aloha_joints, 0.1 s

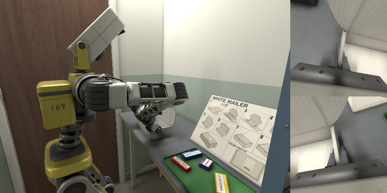R joints 87 14 -123 108 -142 80 -54, 454 -60 25, 64 -15 -76, -23 -97 0, 9. L joints 87 43 -122 110 25 -48 90, 506 158 28, 65 -14 -75, -21 -98 0, 9. Torso joints 403. Base. Camera -81 -677 455, 54 81 -23, 83 -56 -1
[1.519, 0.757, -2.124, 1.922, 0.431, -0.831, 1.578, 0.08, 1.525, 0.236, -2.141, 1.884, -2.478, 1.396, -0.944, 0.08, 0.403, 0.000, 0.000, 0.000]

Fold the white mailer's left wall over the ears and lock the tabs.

[1.525, 0.751, -2.123, 1.915, 0.453, -0.828, 1.570, 0.01, 1.503, 0.227, -2.157, 1.856, -2.502, 1.383, -0.932, 0.06, 0.403, 0.000, 0.000, 0.000]
